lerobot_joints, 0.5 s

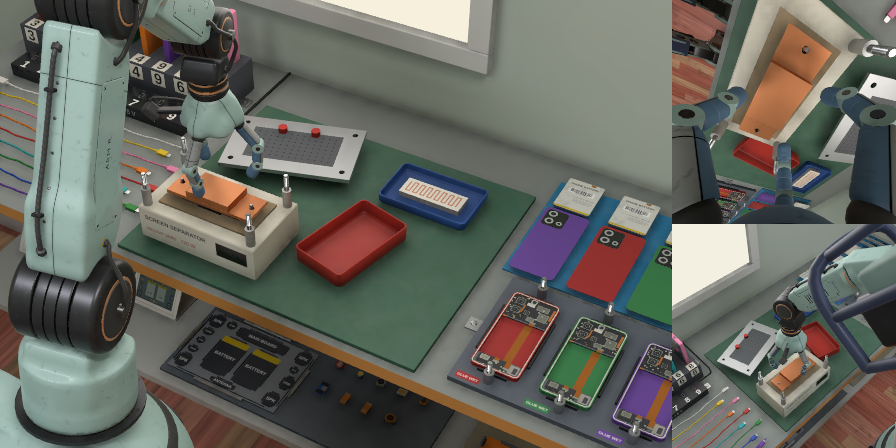R joints -14 8 118 -3 45 15, 374 91 136, 1 0 -100, 100 1 1, 86, tips 0 -51 147, 44 25 147, -44 25 147. Torso joints 236. Base. Camera -679 -787 1222, 63 40 -66, 52 -85 -2
{"j1.pos": -13.5, "j2.pos": 7.6, "j3.pos": 118.2, "j4.pos": -3.3, "j5.pos": 44.6, "j6.pos": 14.9, "grip.pos": 60, "thumb_x.pos": 0.0, "thumb_y.pos": -51.2, "thumb_z.pos": 146.9, "index_x.pos": 43.7, "index_y.pos": 25.4, "index_z.pos": 146.6, "middle_x.pos": -43.9, "middle_y.pos": 25.5, "middle_z.pos": 146.8, "t1.pos": 235.6, "forward.pos": 0.0, "left.pos": 0.0, "turn_left.pos": 0.0}

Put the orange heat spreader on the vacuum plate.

{"j1.pos": -13.4, "j2.pos": 10.7, "j3.pos": 119.7, "j4.pos": -3.5, "j5.pos": 40.0, "j6.pos": 15.1, "grip.pos": 60, "thumb_x.pos": 0.0, "thumb_y.pos": -51.0, "thumb_z.pos": 146.9, "index_x.pos": 44.0, "index_y.pos": 25.7, "index_z.pos": 146.6, "middle_x.pos": -44.1, "middle_y.pos": 25.0, "middle_z.pos": 147.0, "t1.pos": 235.6, "forward.pos": 0.0, "left.pos": -0.1, "turn_left.pos": 0.0}
